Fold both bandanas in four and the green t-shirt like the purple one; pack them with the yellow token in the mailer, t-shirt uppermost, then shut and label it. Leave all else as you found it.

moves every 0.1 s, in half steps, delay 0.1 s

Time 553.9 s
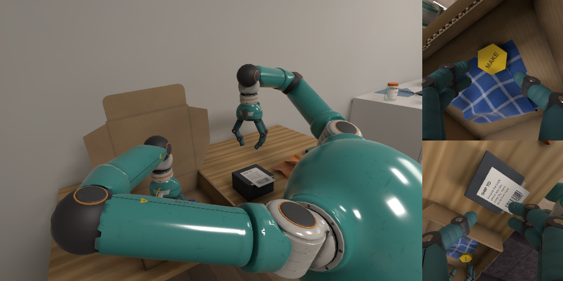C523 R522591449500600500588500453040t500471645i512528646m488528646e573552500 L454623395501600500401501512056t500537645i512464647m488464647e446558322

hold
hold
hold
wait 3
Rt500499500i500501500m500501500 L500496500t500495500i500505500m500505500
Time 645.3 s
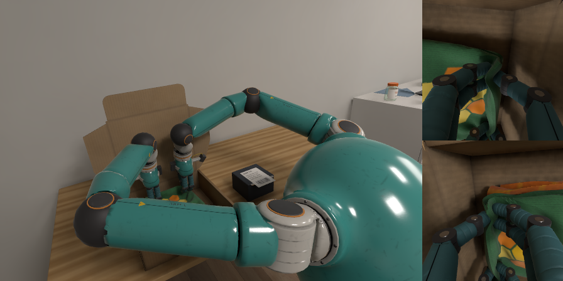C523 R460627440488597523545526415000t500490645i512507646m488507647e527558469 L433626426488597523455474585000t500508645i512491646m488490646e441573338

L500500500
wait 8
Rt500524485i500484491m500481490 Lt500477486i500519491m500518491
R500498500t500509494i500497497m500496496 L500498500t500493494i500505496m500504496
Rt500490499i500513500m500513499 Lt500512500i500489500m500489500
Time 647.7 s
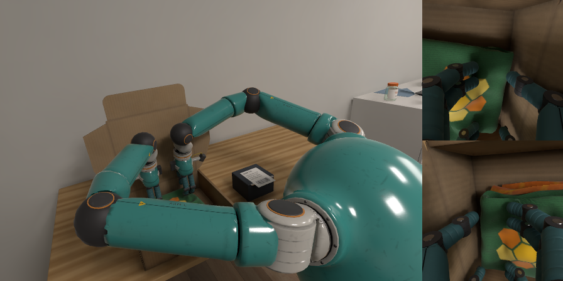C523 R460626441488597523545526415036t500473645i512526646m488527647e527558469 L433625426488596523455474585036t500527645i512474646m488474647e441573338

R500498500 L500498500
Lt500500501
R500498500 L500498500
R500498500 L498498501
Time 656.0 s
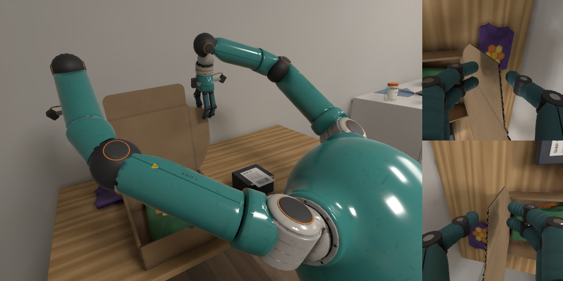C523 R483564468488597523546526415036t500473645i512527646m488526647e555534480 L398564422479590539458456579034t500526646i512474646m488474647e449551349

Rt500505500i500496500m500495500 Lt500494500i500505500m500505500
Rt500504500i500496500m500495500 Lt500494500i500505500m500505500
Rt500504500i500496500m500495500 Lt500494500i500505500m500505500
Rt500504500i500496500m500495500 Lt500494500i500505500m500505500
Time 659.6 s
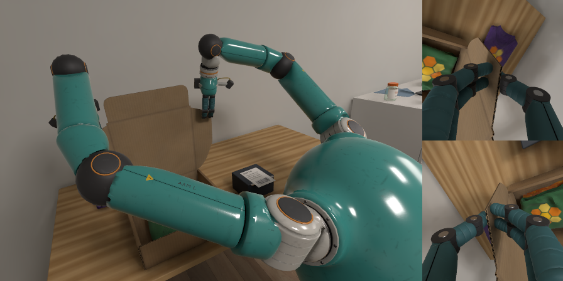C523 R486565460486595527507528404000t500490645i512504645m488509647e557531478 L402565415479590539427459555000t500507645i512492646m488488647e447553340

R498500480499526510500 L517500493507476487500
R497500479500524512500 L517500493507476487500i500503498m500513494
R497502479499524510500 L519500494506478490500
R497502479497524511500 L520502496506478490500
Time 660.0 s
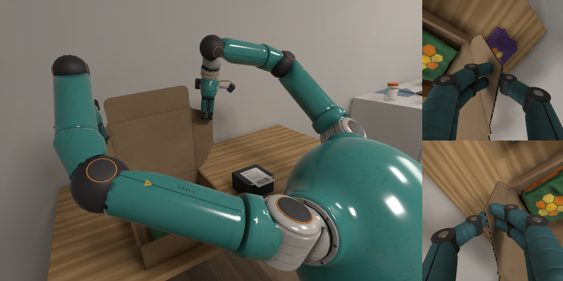C523 R487565457485594530487528405000t500490645i512504645m488508647e557529477 L404565413479590538415463539000t500507646i512493645m488488647e447553337

R496502480497524511500 L520500496508478489500
R496502480499526510500 L521500497507478487500
R496502480499526510500 L519500496507478487500
R496502480498524513500e500486484 L519502496506478490500
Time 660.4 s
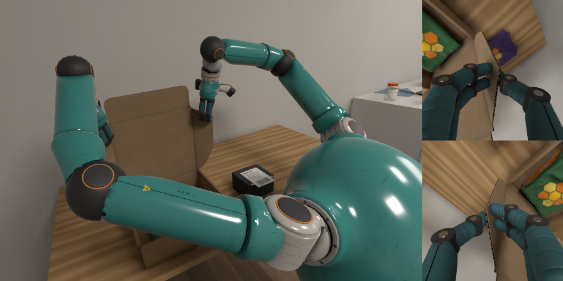C523 R487565453484594531468525409000t500490645i512504645m488507646e557528475 L407565411479590539408469522000t500507646i512492645m488490646e447554333

R494502481498524513500e498488485 L519502496506478490500
R494502481500524512500e490500490 L520502498506478490500m500510496
R492502482499524510500e484508495 L517502497508476489500e504494486
R493502483497524511500e485504494 L517502497508476489500
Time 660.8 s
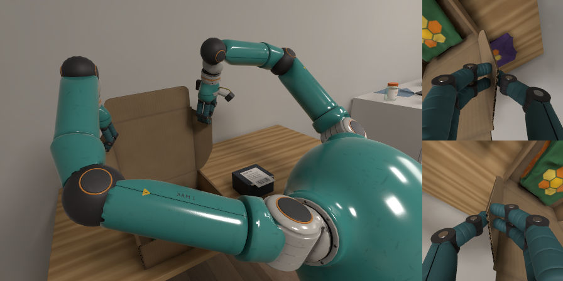C523 R486566449483593533450521416000t500490645i512504645m488507646e556527472 L410566410479590539403475504000t500507645i512492645m488491646e447554330

R493502483498524513500 L520502498505478488500
R493504483498522513500 L518502499505478488500
R491504484497522511500 L518502499506478490500
R491504484499524510500 L518502499506478490500
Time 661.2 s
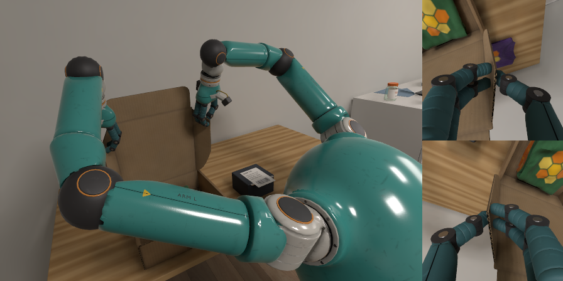C523 R485566446481592535434515426000t500490645i512505645m488506646e554527471 L413566409479590539402483486000t500507645i512492645m488491646e447553328

R491504484500524512500 L516502500506478490500
R490504487498524513500 L516502500508478489500
R490504487498524513500 L517502502508476489500
R490504487498524513500e483508494 L515502503506476490500
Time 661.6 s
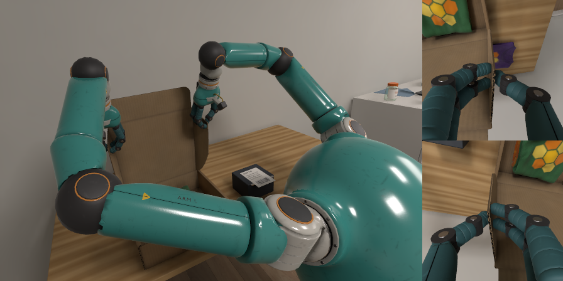C523 R484567443481591537421508439000t500490645i512505645m488506646e552526468 L416567409479590539405492469000t500507645i512492645m488492646e447553326

R489504488498524513500e483510494 L515502503506478490500
R490504490497522511500 L513502502506480490500
R492502493 L510500501503488494500
R495502498499504503500t500513494i500498499m500490495 L505500502501496497500
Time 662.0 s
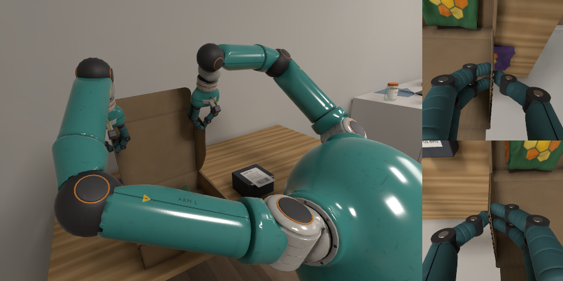C523 R482567441480590538412500453000t500490645i512505645m488506646e550527466 L419567408479590539411500454000t500507645i512491645m488491646e448554325

hold
L502500503
hold
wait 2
R495502496500508504500 L509500504503492496500
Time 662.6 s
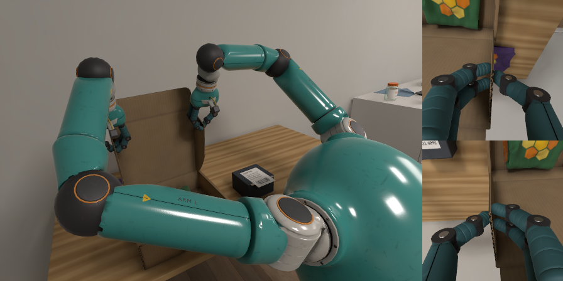C523 R482567440480590538411500454000t500491645i512506645m488507646e549527466 L419567409479590539412500453000t500507645i512491645m488491646e448554325

R491504491500516509500 L515500506505484493500
R487502493499520510500 L516500507507480492500
R486502496497520511500 L512500509507480492500
R487502498497522511500 L512498509507480492500
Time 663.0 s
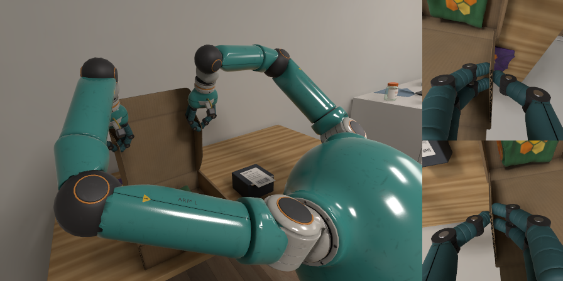C523 R480567439479589540407494464000t500491645i512506645m488507646e548526464 L421567409479589539418506442000t500507645i512491645m488492646e448553324

R486500499497522511500 L511498512507480492500
R486500499497522511500 L511498512507480492500
R486500499497520511500 L511500512506480490500
R486500499497520511500 L511500512506480490500
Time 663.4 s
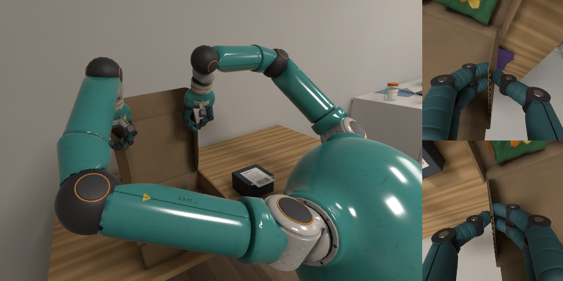C523 R477567439479589541403486480000t500491645i512506646m488507646e547526462 L423567411478589540429514431000t500507645i512491645m488492646e448553325

R486500499495522512500 L510498513507480492500
R485500502495522512500 L509498511507480492500
R485500502497520511500 L509498511507480492500
R485500502497520511500e498496488 L508498514509480491500
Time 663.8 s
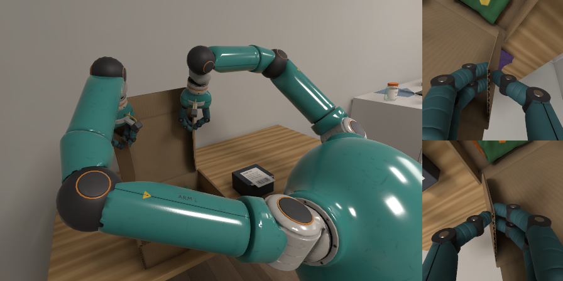C523 R474567439478588541403478496000t500492644i512507646m488507646e546526460 L424567413478589541442522421000t500506645i512490646m488492646e448553326

R487500501496520509500 L508498514507480492500
R491500500497512506500 L506498510504488495500
hold
Rt500510495i500494498m500489494
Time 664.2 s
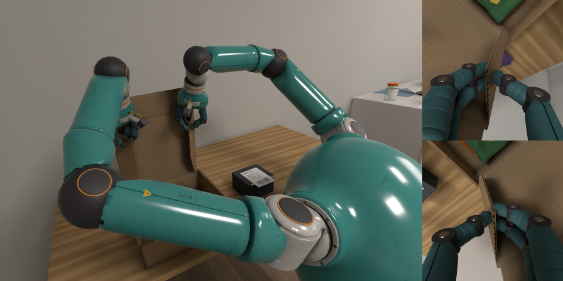C523 R472567439478588542404472508000t500492644i512507646m488507646e545526458 L425567415478588542453528416000t500506645i512490646m488492646e448552327

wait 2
R505502497502490495500 L500500496497510502500
R511504496503482489500 L499500489492518507500e503494494
R513504495502478487500 L498500488490522508500
R514504497502478487500 L499500489490524508500
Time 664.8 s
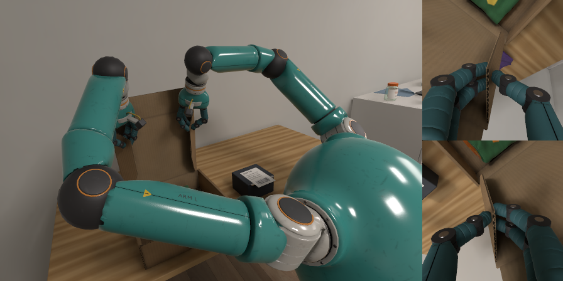C523 R474567439478589541403475502000t500491644i512507646m488506646e545526459 L425567414479589541447524419000t500506645i512490646m488491646e448552327

R514504497502478487500 L496500489493524508500
R512502498502476487500 L494500490493524508500
R513504499502476487500 L494500490490522508500i500507497m500508496
R513504499502478487500 L494500490490522508500
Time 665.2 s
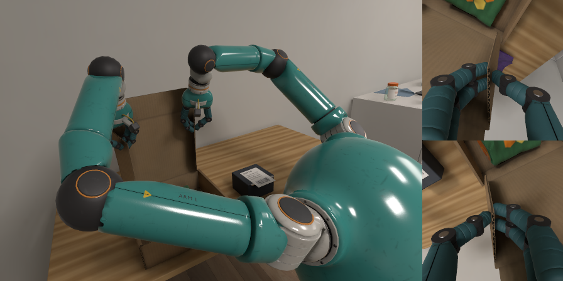C523 R476567438479590539402484485000t500491644i512507646m488506646e546527461 L424567411480590539433517428000t500506645i512490646m488492646e448552326

R513502499503478489500 L494500490493522508500
R513502499501480490500 L492502490493522508500
R509502500501488493500 L496500493
R503502501 L499498498498504501500
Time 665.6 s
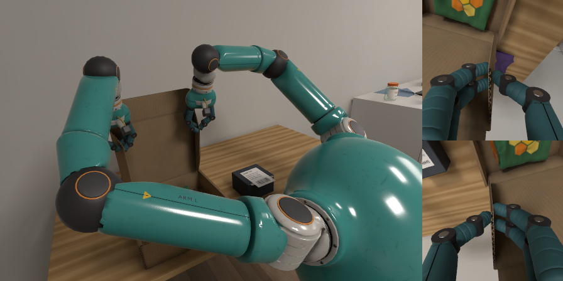C523 R479568438481591537405492469000t500491644i512507646m488506646e547527464 L423568409481591537421508439000t500506645i512490646m488491646e448553326

hold
hold
hold
hold
R500500504500496500500t500505498i500497499m500495498 L497498502499504503500t500494497i500504499m500504498
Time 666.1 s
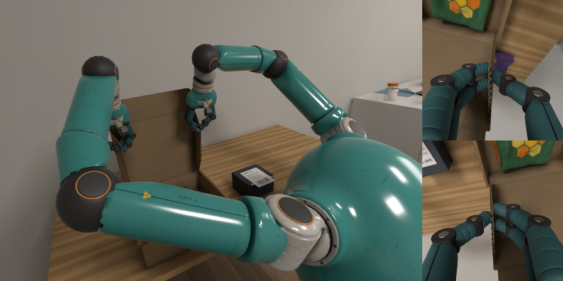C523 R480568438481591536406493468000t500491644i512507646m488506646e547527464 L422568409481591536420507440000t500506645i512490646m488491646e448553326

R499498507502494499500t500499500i500499500m500499500 L493496504497506504500t500501500i500501500m500501500
R500498509501492497500t500499500i500502500m500501500 L491496505497508504500t500502500i500498500m500499500
R500498509501492497500t500498500i500503500m500503500e506496503 L494496506497508504500t500502500i500497500m500497500
R499498510503492496500t500497500i500505500m500504500 L494496506497508504500t500502500i500495500m500496500
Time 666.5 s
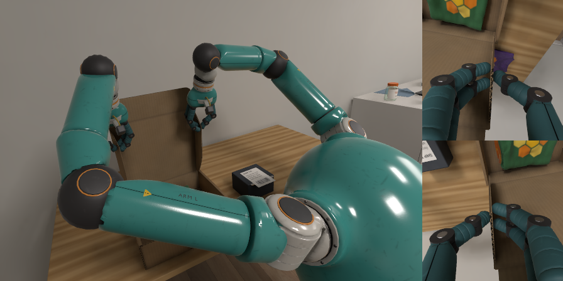C523 R480568439481591536407495463001t500489645i512508646m488507646e547528465 L421567409481591536417505444002t500509646i512489646m488490646e448552327

R499496510503492496500t500492500i500510500m500509500 L494496506499508503500t500510499i500491500m500492500
R499496510501494497500t500484500i500515500m500515500 L491498505499506503500t500518499i500486500m500486500
R500496509502494499500t500483500m500514501 L494498506498506501500t500519499i500490501m500489501
Rt500486500 L495498503498504501500t500515499
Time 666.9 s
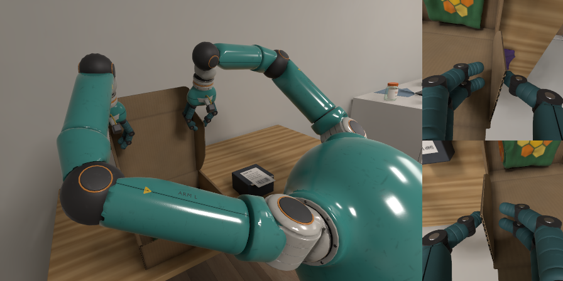C523 R480567442481591536409497458025t500477645i512519646m488518646e548527466 L419566411481591536415502448027t500523645i512478646m488480646e448552329

R501498502502496499500t500491499 L498500501499504503500t500502500m500497500
Rt500501500 L499500498t500496501
Rt500505501
R501494497t500507501 L501494497t500496500
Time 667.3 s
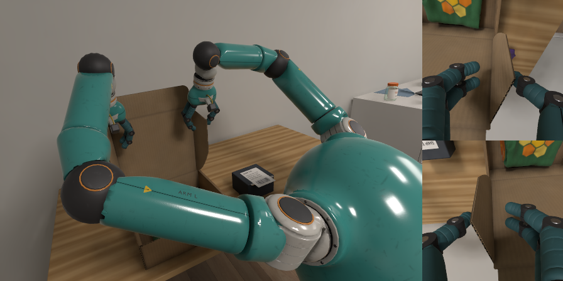C523 R480566442480591536410498456040t500467645i512524646m488525647e549527466 L419566411481591536413501450036t500529645i512475647m488475646e448552329

R503486494t500506500 L504486495t500497500
R504480491 L505478493t500497500
R506476490t500504500 L506474490
R508470489 L507472487
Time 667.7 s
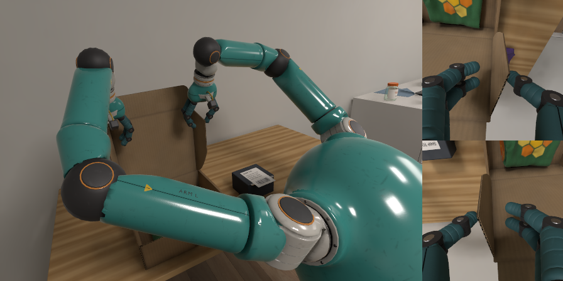C523 R481563441480591536410498456035t500473646i512524646m488525647e549527465 L420563410481591536413501450034t500526646i512475647m488475646e448551329

R507466487 L507468487t500498499
R508468486t500500499 L508466489t500499499
R507472487 L506472490t500501500
R503484494t500499500 L503484494
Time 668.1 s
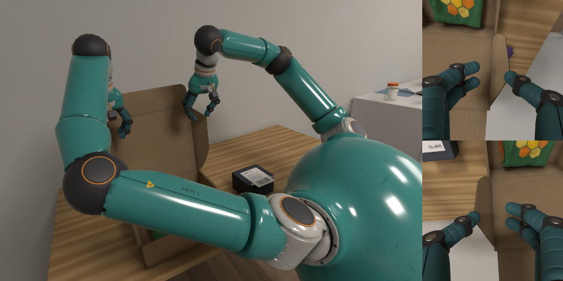C523 R482557438480591536410498456032t500475645i512524646m488525647e549524462 L421556407481591536413501450032t500524645i512475647m488475646e449549330

hold
Lt500501500
L500500500
R500500500t500496500i500505501m500504500
R503498501499498498500t500487500i500513501m500513500 L500498500
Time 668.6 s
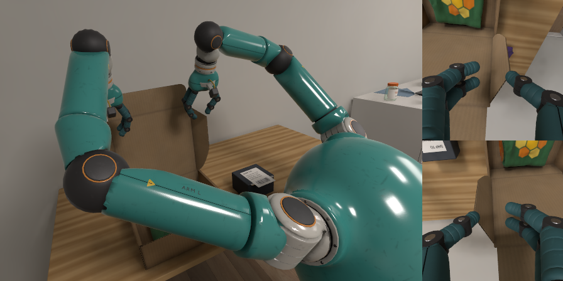C523 R482555438480591536410498456033t500474646i512525646m488525647e549524461 L421555406481591536413501450034t500526646i512475647m488475646e450548330

R503498501499496498500t500485500i500515500m500515500 L500498500500502500500
R504498503499494498500 L500496500499504503500
R506498503499490498500 L500494500499506503500
R510498506499486498500i500503500 L501490502499508503500
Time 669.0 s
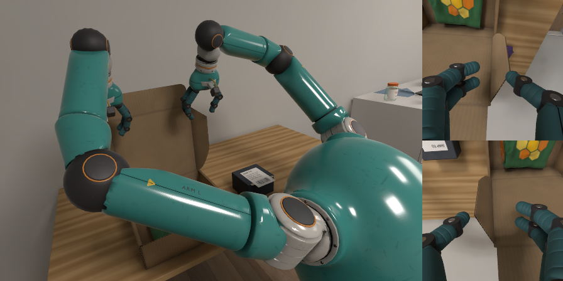C523 R483555438480592535412499453062t500459646i512539647m488539647e550524462 L421554406480591536412500452034t500526645i512475647m488475646e450548330

R511496508501484497500e518498515 L499490503498510505500
R515494510500480496500e519498517 L499488503497512506500
R517494509500476496500e519502522 L500484500497514506500
R516496512500472496500e517506527 L501482502498516508500
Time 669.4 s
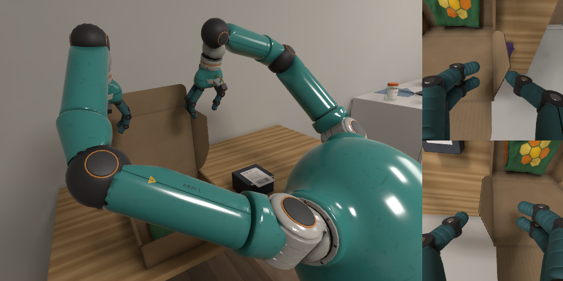C523 R486554439478592532419501441064t500459646i512541647m488540647e553524465 L421552407480591536409496459034t500526645i512475647m488475646e450547331

R518496513501468493500e517506527 L500482504498518508500
R519494514501466493500 L500480504498520508500
R518496515499466494500 L500480504499520510500
R518498515498464492500 L500480504499520510500
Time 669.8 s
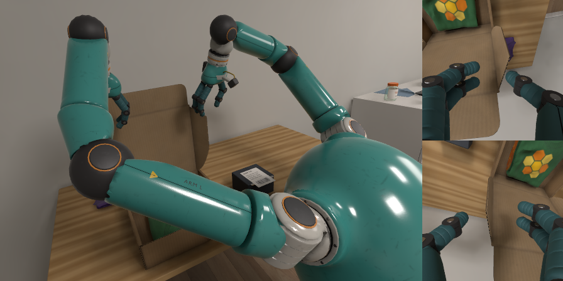C523 R490553442475593527436504424064t500459646i512541647m488540647e557525471 L421547407480590538404490473034t500526645i512475647m488475646e451545333

R515498515501464493500 L501482506496520509500
R515500515502464495500 L501482506496522509500
R514502513501464497500 L500482504497522511500
R513502516501464497500e522514527 L500482504499520510500
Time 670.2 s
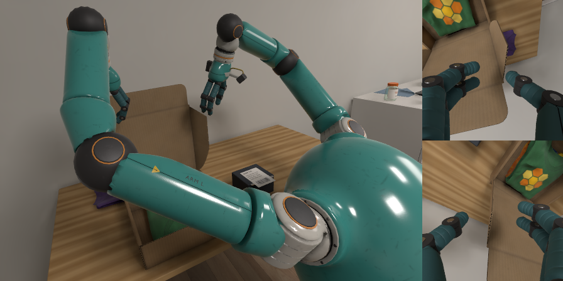C523 R493553445472594519459507409064t500459646i512541647m488540647e560528477 L422543409479590539402483488034t500526645i512475647m488475646e452543336

R513504516502464499500e524514528 L501484506499520510500
R512506518502464499500e523518529 L502486508497520511500
R511508519502464499500 L502486508497520511500
R509508520502464499500 L503486510496520509500
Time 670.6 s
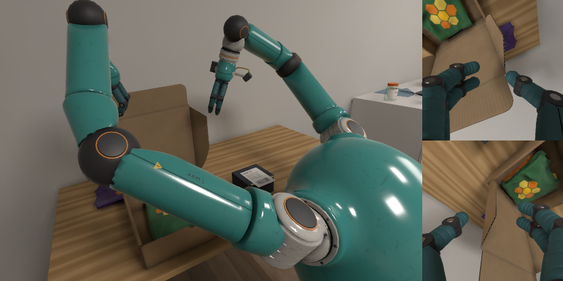C523 R496554449469594512485508401064t500459646i512541647m488540647e564531483 L422540410478589540403475503034t500526645i512475647m488475646e453542338

R508508518502464499500 L503484510496520509500
R506508519502462499500 L503486510495520512500
R504510519502462499500 L504486511495520512500
R503510517502464499500 L506486510497520511500
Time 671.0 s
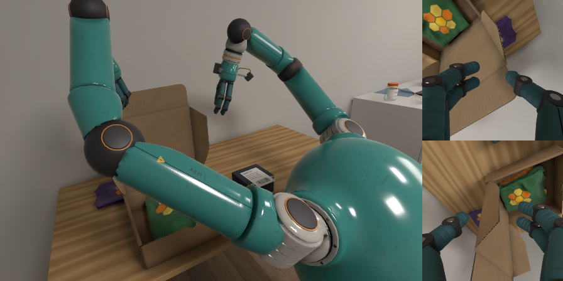C523 R497556452467594505513509401064t500459646i512541647m488540647e567536489 L423537412477588541407468519034t500526645i512475647m488475646e454540341

R500510516501464502500e512516518 L507486512497520511500
R496510514501464502500 L505486513497520511500
R494510515503464501500 L506488515496520509500
R492512514502464503500 L505490513496520509500
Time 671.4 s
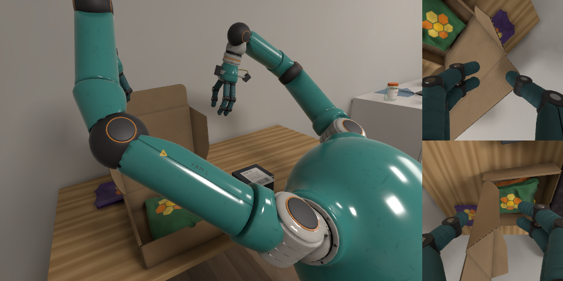C523 R497558455466594497538511408064t500459646i512541647m488540647e570541493 L424534415477588542414461533034t500526645i512475647m488475646e455538343

R490514515501464506500 L506490515497520511500
R488514516502464508500 L506490515497520511500
R488514516504464507500 L506492515497520511500
R485514515503464505500 L506494515497522511500
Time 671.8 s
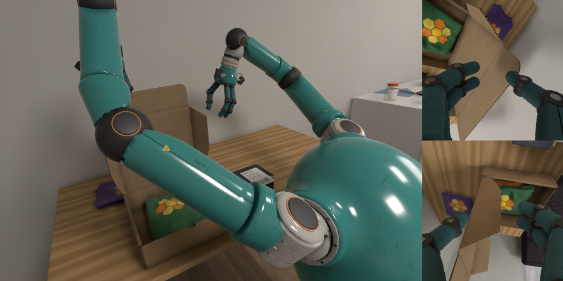C523 R495561459464593489561514422064t500459646i512541647m488540647e570546496 L425532418477587543423456547034t500526645i512475647m488475646e457536346

R483516514503464505500e498518508 L506494515497522511500
R483516514501464506500e499516507 L505494513496520509500
R483514514501464506500 L506496515494520510500
R483514514503464505500 L507498517495520512500
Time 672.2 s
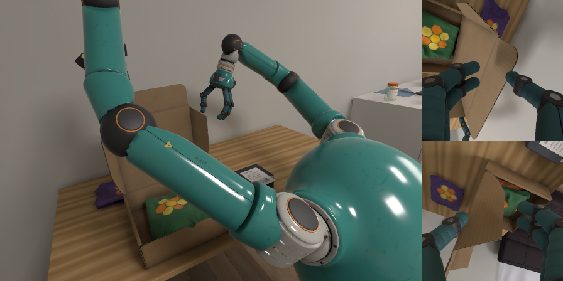C523 R491564462464591480579518442064t500459646i512541647m488540647e569550498 L426530421477587544435452559034t500526645i512475647m488475646e458536349

R483514514503464505500 L504498516497518511500
R481514515501464506500 L503498517497520511500
R481512515501464506500 L502498520495520512500
R481510515502466503500 L500498521494518510500
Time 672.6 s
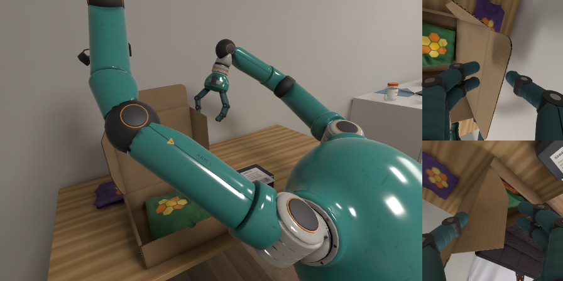C523 R487567465467590472591523465064t500459646i512541647m488540647e566555499 L427530425476586545449449570034t500526645i512475647m488475646e459535352

R481508515500468500500 L498500522496516509500
R480508509500472500500 L492510527496512505500
R479512500500478500500 L488520527
R474516490e478500489 L489526522496502497500
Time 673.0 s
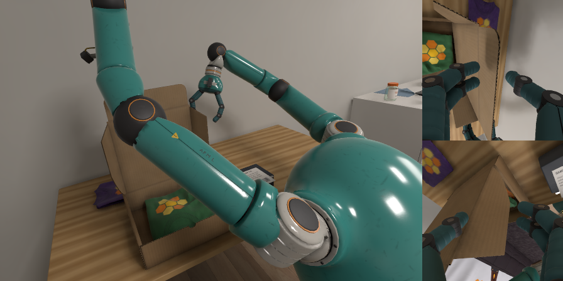C523 R483569467473590466596523487065t500459646i512541647m488540647e560558498 L426531430477586544459450576034t500526645i512475647m488475646e461534357

R466518480 L492528511495500498500
R466516476501500502500 L498526505
R469518478 L499522503497500499500
R478512485 L498516501
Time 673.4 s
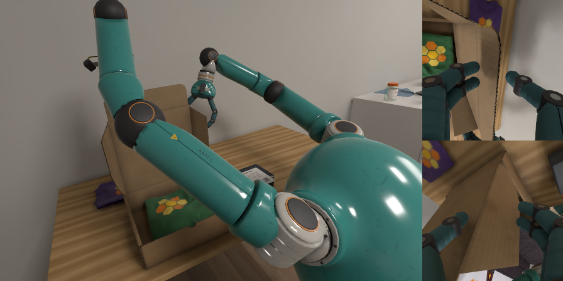C523 R477573463474590465597524490065t500459646i512541647m488540647e555558495 L425537432477588542459452578034t500526645i512475647m488475646e460537359

R485508490 L500510500
hold
hold
L500500500
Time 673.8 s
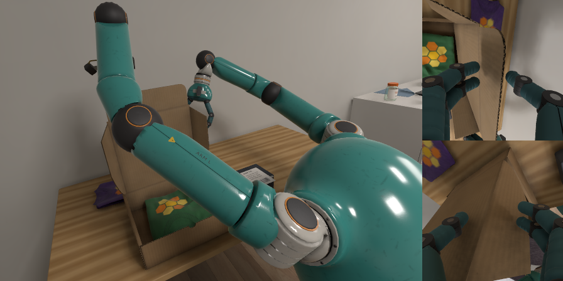C523 R474574461474590465597524490065t500459646i512541647m488540647e552559494 L425539433478588542459453578034t500526645i512475647m488475646e459538358

hold
Lt500496500i500505500m500504500
Lt500495500
Lt500495500i500506500m500504500
Lt500495500i500506500m500504500
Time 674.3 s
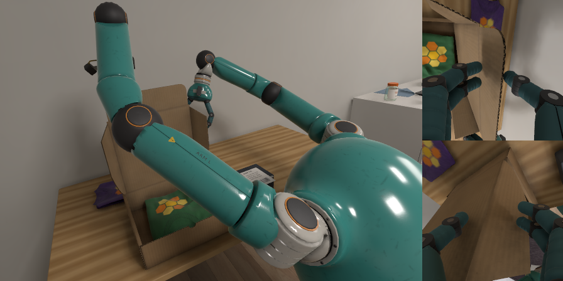C523 R474574461474590465597524490065t500459646i512541647m488540647e552559494 L425539433478588542459453578027t500522645i512479647m488478646e459538358

Lt500495500i500506500m500504500
Lt500495500i500506500m500504500
Lt500495500i500506500m500504500
Lt500495500i500506500m500504500
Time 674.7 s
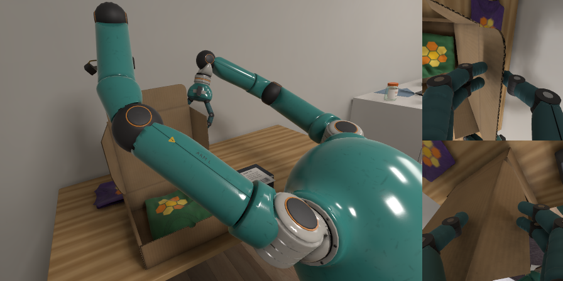C523 R474574461474590465597524490065t500459646i512541647m488540647e552559494 L425539433478588541459453578015t500516645i512486647m488483646e459538358

Lt500495500i500506500m500504500
Lt500495500i500506500m500504500
Lt500495500i500506499m500504500
Lt500501500i500501499m500505500
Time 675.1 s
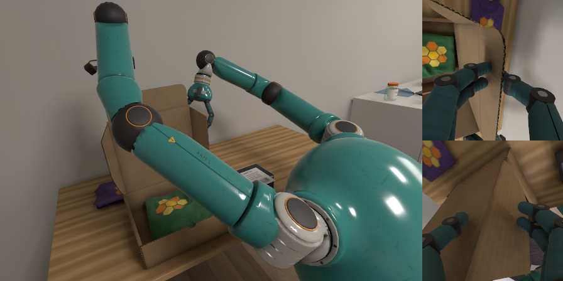C523 R474574461474590465597524489065t500459646i512541647m488540647e552559494 L425539433478588542459453578005t500512646i512491648m488487646e459538358

Lt500501499m500505500
Lm500505500
Lm500505500
Lt500496499i500503499m500502499
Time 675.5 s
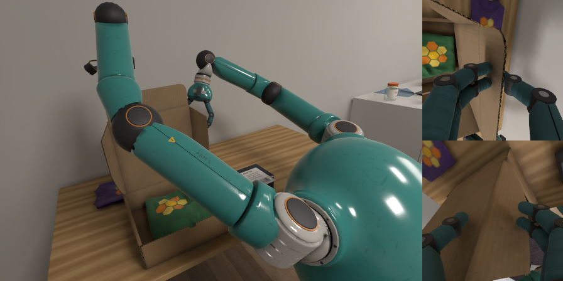C523 R474574461474590465597524489065t500459646i512541647m488540647e552559494 L425539433478588541459453578004t500513646i512491647m488492647e459538358

Lt500488495i500509496m500506496
Lt500481491i500513494m500511494
Lt500482491i500514494m500513494
Li500514494m500513494
hold
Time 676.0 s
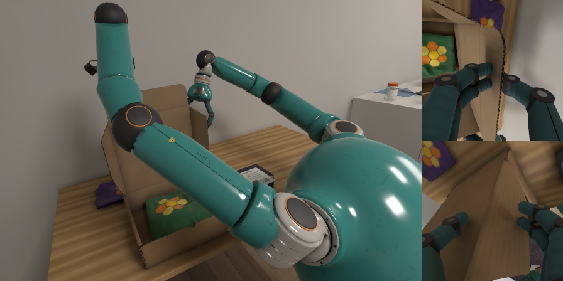C523 R474574461474590465597524489065t500459646i512541647m488540647e552559494 L425539433478588541459453578000t500510645i512493646m488493646e459538358

hold
L503500496505500502500
L504500491512500505500
L504502486513500507500
L507502487513500507500e482512451
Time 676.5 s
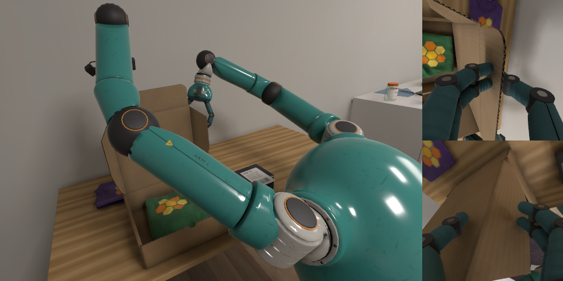C523 R474574461474590465597524489065t500459646i512541647m488540647e552559494 L425539432476586544459450576000t500510645i512493646m488493646e457539355

L508504489513500507500
R500500500 L508504489513500507500
L506506490513500507500
L506506490513502507500
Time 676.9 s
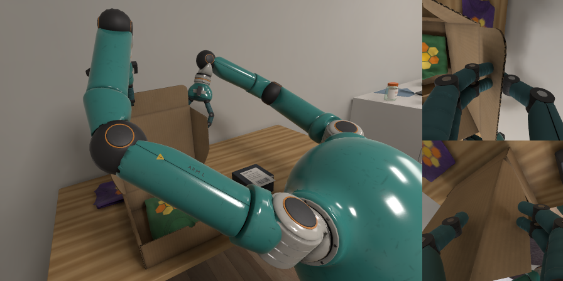C523 R474574461474590465597524490065t500459646i512541647m488540647e552559494 L427539429472581552462441571000t500510645i512493646m488493646e453542345

L506508490513502507500
L504510491513500507500
L504512491512500505500
L504514491512500505500
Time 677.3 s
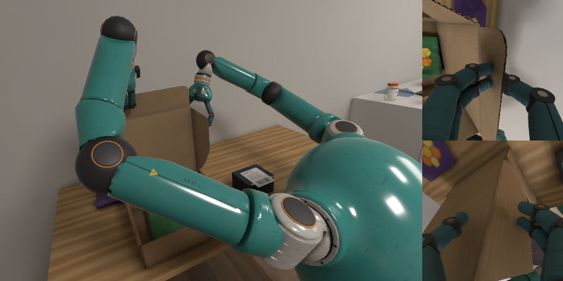C523 R474574461474590465597524490065t500459646i512541647m488540647e552559494 L428540427468574559465433565000t500511645i512494646m488494645e450546337

L503516494513500507500
L502518495513502507500
L502520495512502505500m500511495
L503522496510500506500
